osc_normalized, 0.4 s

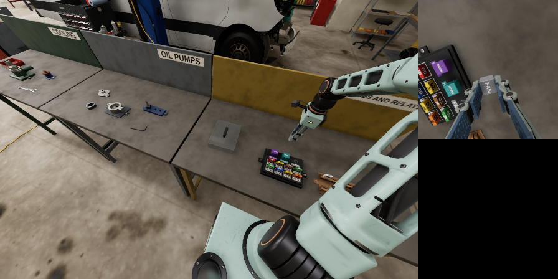R 553 -60 105, 0 1 -100, 100 -9 0, 26. Base. Camera -14 164 676, 53 23 -81, 40 -92 0

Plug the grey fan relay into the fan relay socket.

[-0.433, -0.258, 0.007, -0.007, -0.007, 0.127, 0.74, 0.000, 0.000, 0.000]
